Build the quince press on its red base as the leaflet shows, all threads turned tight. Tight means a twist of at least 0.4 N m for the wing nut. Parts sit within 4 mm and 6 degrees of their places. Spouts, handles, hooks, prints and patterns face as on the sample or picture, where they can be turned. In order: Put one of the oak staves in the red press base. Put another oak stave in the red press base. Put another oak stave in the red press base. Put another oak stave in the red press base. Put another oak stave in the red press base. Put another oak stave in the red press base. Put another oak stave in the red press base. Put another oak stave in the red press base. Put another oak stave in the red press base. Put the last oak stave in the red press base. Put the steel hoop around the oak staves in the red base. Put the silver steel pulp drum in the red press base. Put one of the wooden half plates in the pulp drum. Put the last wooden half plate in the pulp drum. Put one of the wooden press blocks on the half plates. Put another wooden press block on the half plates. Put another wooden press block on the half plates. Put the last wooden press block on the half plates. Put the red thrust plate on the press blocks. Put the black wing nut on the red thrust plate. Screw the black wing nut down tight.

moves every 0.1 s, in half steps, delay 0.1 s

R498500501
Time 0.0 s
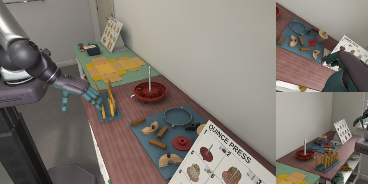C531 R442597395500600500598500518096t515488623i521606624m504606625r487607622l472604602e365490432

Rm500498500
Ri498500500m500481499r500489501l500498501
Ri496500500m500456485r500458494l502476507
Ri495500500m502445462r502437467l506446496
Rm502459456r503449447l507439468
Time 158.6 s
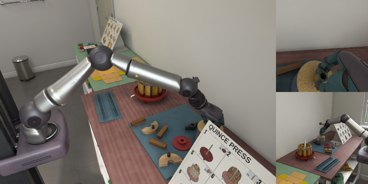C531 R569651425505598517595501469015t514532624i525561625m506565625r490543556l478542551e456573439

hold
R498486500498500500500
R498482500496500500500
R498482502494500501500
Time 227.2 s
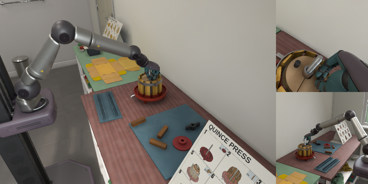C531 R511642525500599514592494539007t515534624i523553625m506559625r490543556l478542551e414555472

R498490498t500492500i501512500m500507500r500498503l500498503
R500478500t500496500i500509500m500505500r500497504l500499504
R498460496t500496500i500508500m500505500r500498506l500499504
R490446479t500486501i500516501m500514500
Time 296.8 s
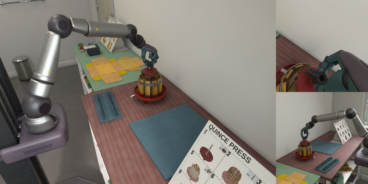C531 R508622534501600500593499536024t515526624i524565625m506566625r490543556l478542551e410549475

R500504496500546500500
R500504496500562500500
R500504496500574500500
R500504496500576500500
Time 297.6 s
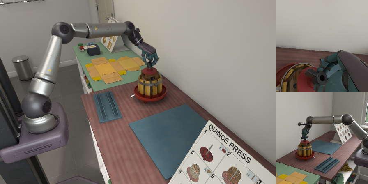C531 R509623534501600500596499473025t515525624i524565625m506566625r490543556l478542551e406561492

Rt500495500i500505500m500505500
Rt500484500i500518500m500517500r500498504l500498504
Rt500478500i500524500m500523500r500499503l500499503
Rt500483500i500519500r500498507l501498506
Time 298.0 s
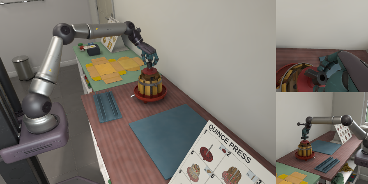C531 R509623533500600500595499469039t515519625i524572625m506574625r490542557l478541552e406562492

Rr500500504l500500503
Rr500500504l500500503
Rr500500502l500500502
R500498496r500500502
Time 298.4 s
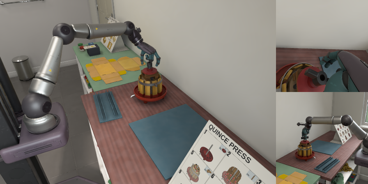C531 R509623533500600500595499469075t515502625i524591625m506592625r490541564l478540558e406562492

hold
Rr500499501l501500501
Rr500499501
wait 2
R504498520500494500500
R512496545500486500500
R538498567500482500500
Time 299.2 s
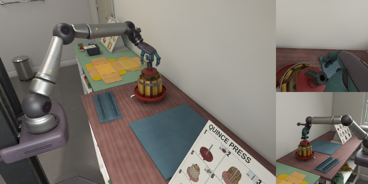C531 R509623534500600500595499470075t515502625i524591625m506592625r490540566l479540559e406562492

R566498568502480500500
R596500538502480502500
R608498498502478500500
R588496448502478500500
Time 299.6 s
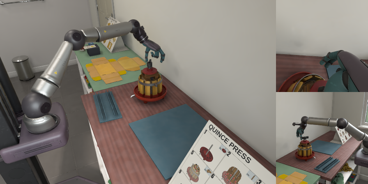C531 R518623545500600499598500481075t515502625i524591625m506592625r490540566l479540559e419572494

R551496415502478500500
R508494405502478500500
R476496414500478500500e449416464
R452498436500478498500e439422467
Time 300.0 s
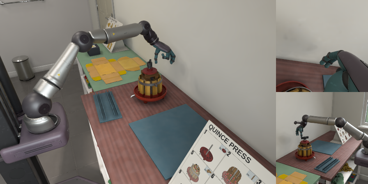C531 R530623534500600500600500494075t515502625i524591625m506592625r490540566l479540559e425569488

R440500453500480498500e437432469
R430500480500480500500
R426500505500480500500
R433500534500478500500
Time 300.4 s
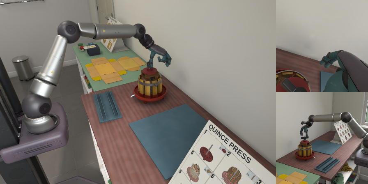C531 R521623526500600500600500507073t515503625i524591625m506592625r490540566l479540559e415556482

R445500557500478500500
R470500573500478500500t501498499
R495500579500480500500
R522500572500480500500t502498499
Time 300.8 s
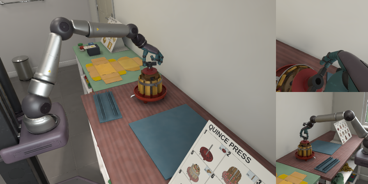C531 R511623534500600500598500520074t513502625i524591625m506592625r490540566l479540559e410554481

R545498556500480500500t503499500
R563498531502480500500
R569498506502480500500t503501501
R564498478502480500500t501503501
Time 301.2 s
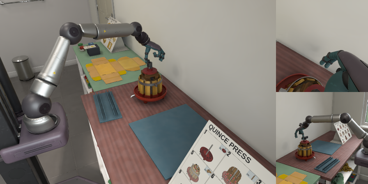C531 R517623545500600499595500532078t515499624i524591625m506592625r490540566l479540559e419561484

R550498455502478500500
R527498439500478500500t499504500
R500498432500478500500t498504500
R470498436500478500500t497502500
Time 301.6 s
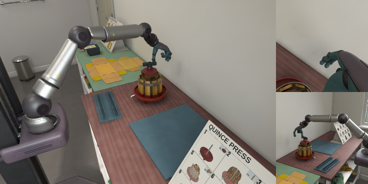C531 R527623540500600500590500543075t518501625i524591625m506592625r490540566l479540559e428562479

R445500449502478500500t496500500
R427500472502478500500t496499500
R419500497500478500500t497498499
R424500529500480500500t499497499
